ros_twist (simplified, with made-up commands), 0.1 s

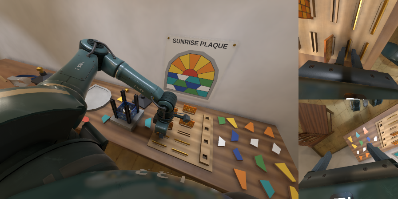R 373 -303 393, 0 0 -100, 0 100 0, 110. L 363 190 27, -1 0 -100, -96 -28 1, 20. Base. Head 39 42. Camera 94 52 519, 57 46 -67, 63 -78 0

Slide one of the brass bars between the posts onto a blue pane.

right_twist: {linear: {x: 0.000, y: 0.000, z: 0.000}, angular: {x: 0.00, y: 0.00, z: 0.00}}
right_gripper: {position: 0.110}
left_twist: {linear: {x: 0.000, y: 0.000, z: 0.000}, angular: {x: 0.00, y: 0.00, z: 0.00}}
left_gripper: {position: 0.000}
cmd_vel: {linear: {x: 0.000, y: 0.000}, angular: {z: 0.00}}
head: {pan: 0.00, tilt: 0.00}
